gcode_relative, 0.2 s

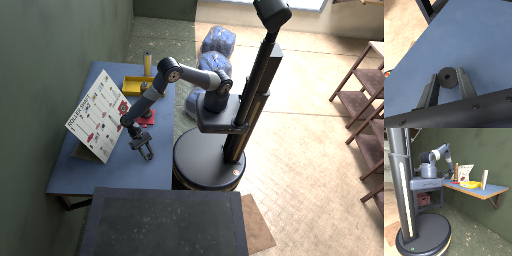R 448 335 740, -48 51 -71, 73 68 0, 32. Base. Camera 402 1119 1938, -13 -63 -77, -99 7 11

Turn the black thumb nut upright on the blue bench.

G91 G1 X0.3 Y-0.1 Z-2.3 A0.3 B0.2 C0.0 S0.3
